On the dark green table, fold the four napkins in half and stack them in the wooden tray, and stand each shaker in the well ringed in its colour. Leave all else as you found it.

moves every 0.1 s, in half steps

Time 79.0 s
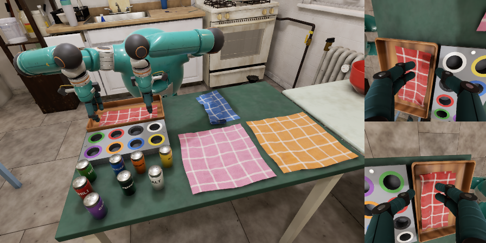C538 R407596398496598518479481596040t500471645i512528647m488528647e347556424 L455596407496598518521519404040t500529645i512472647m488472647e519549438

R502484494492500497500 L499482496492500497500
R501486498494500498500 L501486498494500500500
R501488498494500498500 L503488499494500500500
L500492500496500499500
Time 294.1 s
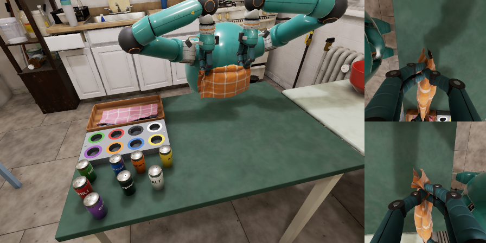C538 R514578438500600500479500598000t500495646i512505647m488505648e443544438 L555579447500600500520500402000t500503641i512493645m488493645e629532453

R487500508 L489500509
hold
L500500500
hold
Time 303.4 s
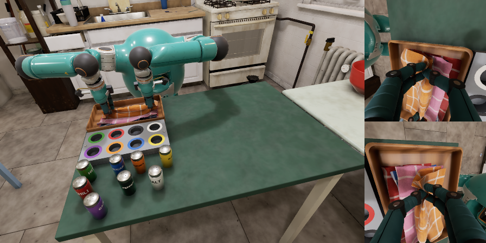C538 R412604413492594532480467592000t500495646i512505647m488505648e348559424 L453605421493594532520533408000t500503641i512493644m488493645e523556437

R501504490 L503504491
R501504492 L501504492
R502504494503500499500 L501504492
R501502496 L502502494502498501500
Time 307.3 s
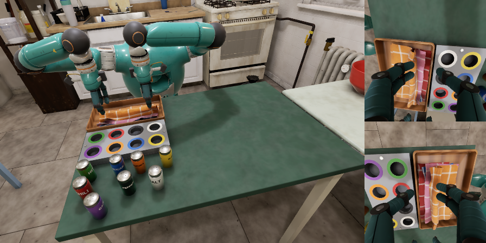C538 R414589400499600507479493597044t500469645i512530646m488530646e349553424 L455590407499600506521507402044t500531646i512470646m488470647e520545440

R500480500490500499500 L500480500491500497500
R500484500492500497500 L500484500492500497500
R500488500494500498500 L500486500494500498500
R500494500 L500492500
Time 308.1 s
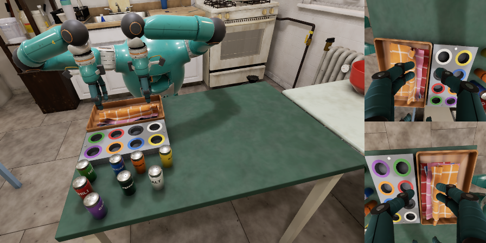C538 R414585400500600500479500598043t500469645i512529646m488530646e348551426 L455586407500600500521500402042t500530646i512471646m488471647e520542441

R496506518m500489500e491494510 L492502518t500488500m500512500
R496508520t500510500i500489500m500489500 L491504520t500498500i500504500m500504500e501490504
R495508522t500507498i500494499m500495499 L489508522t500491497i500506498m500507498
R496510524t500502500i500497500m500498500 L488510523t500496500i500503500m500504500
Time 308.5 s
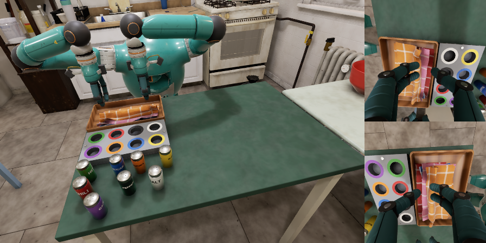C538 R413587404500600500479500598018t500482645i512517646m488518646e346550428 L453587412500600500521500402022t500520645i512481646m488481647e520541442

R496514526t500506498i500495498m500496499 L487512525t500492497i500505498m500506498
R495514528t500515494i500488496m500488496 L489512528t500484493i500513496m500514495
R493516527t500501500i500499500m500499500 L487514527t500499500i500501500m500501500
R494518525t500506498i500494499m500494499 L487518527t500493498i500505499m500506499
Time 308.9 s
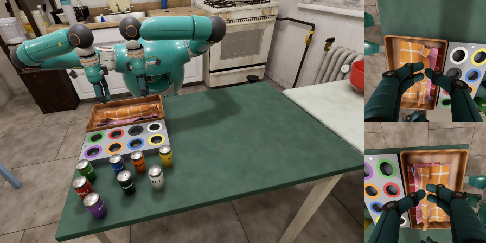C538 R412590411500600500479500598003t500490642i512510645m488512644e343551430 L450590418500600500521500402003t500509642i512489644m488490644e520541442

R494522525t500491504i500506503m500505503 L489520528t500510505i500495503m500493503
R495524528i500505502 L491522527m500495502
R495526528 L491526527t500508503
R494526525 L493530527
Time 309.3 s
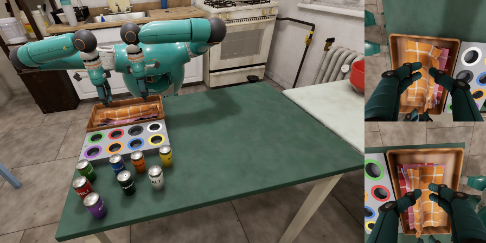C538 R411595416500600500479500598013t500484645i512514647m488515647e340553432 L448595424501600500521500402013t500516645i512485646m488486646e521542441

R494528523 L496532524
R496530518 L498530518
R498530512 L498530512499500502500
R497528508 L497530508
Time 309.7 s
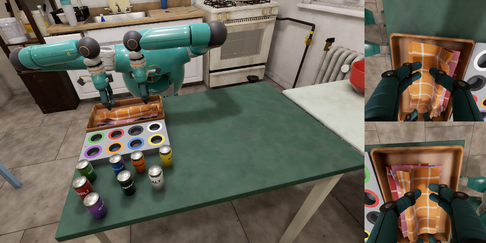C538 R410602420500600500479500598015t500483645i512515647m488515647e337554434 L447602428500600500521500402015t500517645i512485647m488485646e522545441

R499526504 L499528504498500499500
R499526502498500499500 L499528504
R499524502 L499526502
R500522500498500499500 L500524500
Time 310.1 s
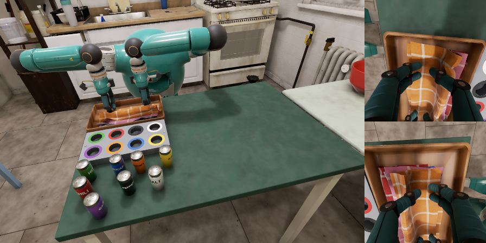C538 R410607421500600499479501598015t500483645i512515647m488515647e336556434 L447608429500600499521499402015t500517645i512485647m488485646e521547439

R500520500 L500520500498500499500
R500514500t500496500i500505500m500504500 L500514500t500504500i500495500m500495500
R501508498t500488500i500513500m500513500 L501508498t500512500i500487500m500487500
R501502496t500480500i500520500m500520500 L502504494t500520500i500480500m500480500
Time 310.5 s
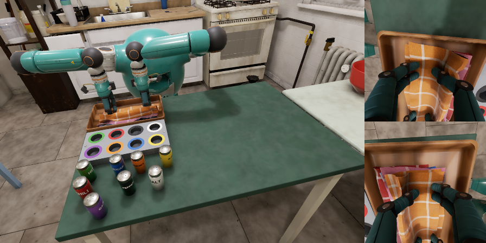C538 R410611420500600499479501598029t500476646i512523647m488523647e336557434 L447611428501600498521498402030t500524646i512477647m488477647e521549439

R502500494t500476500i500524500m500525500 L502502494t500524500i500476500m500476500
R502500494i500518500e502492501 L502500494i500482500m500482500
R500500494 L502500494
R500498494 L502500494
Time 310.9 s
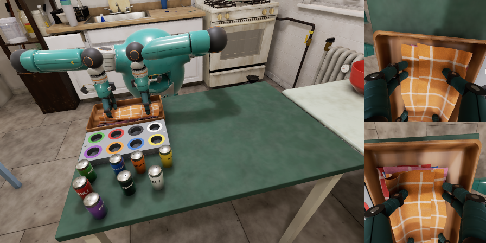C538 R410611419500600499479501598069t500456646i512542647m488543647e336556434 L448611427501600498521498402069t500544646i512458647m488458647e522549439

R502500494 L500500494
R502500494 L500500494
R500500494 L502500494
R500500494 L502500494
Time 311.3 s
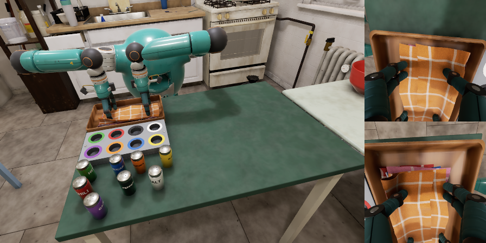C538 R410611418500600499479501598071t500455645i512544647m488544647e337556433 L448611426501600498521498402071t500545646i512456647m488456647e522549439

R502500494 L502500494
R502500494 L502500494
R502500494 L502500494
R502500494 L502500494
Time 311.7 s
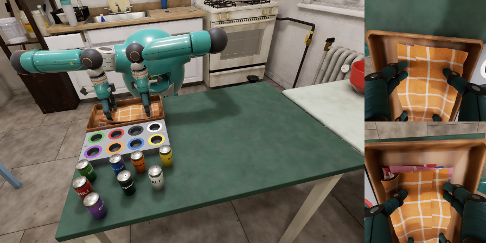C538 R411611417500600499479501598071t500455645i512544647m488544647e337557433 L448611425501600498521498402071t500545646i512456647m488456647e522550439

R502500494 L502500494
R502500494 L500500494
R500500494 L500500494
R500500494 L502500494
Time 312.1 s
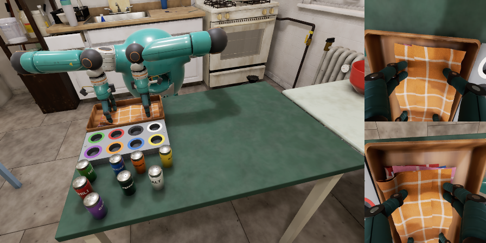C538 R411611415500600499479501598071t500455645i512544647m488544647e338557432 L448611423501600498521498402071t500545646i512456647m488456647e522550439

R502500494 L502500494
R502500494 L502500494
R502500494 L502500494
R502500494 L502500494
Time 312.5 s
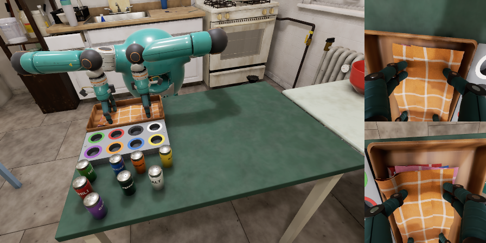C538 R411611414500600499479501598071t500455645i512544647m488544647e338557432 L449611422501600498521498402071t500545646i512456647m488456647e522550439

R501502496
hold
R500496500 L498496499
R500488500 L498488499
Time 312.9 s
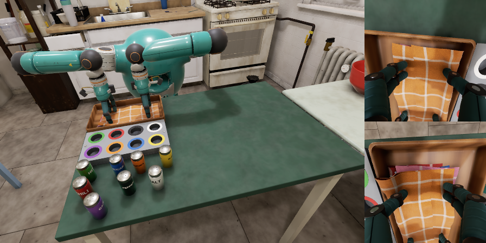C538 R412610414500600499479501598071t500455645i512544647m488544647e339557431 L449610422501600498521498402071t500545646i512456647m488456647e522550439

R500480500 L500482500
R500478500 L500478500
R501476498 L501474498
R501472498 L501472498
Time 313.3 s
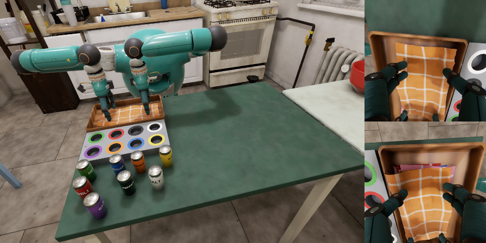C538 R412606413500600499479501598071t500455645i512544647m488544647e339556431 L449606421501600498521498402071t500545646i512456647m488456647e522548439

R501470498 L501470498
R499470497 L501468498
R501468496 L501468496502500501500
R502468494502500501500 L502470494
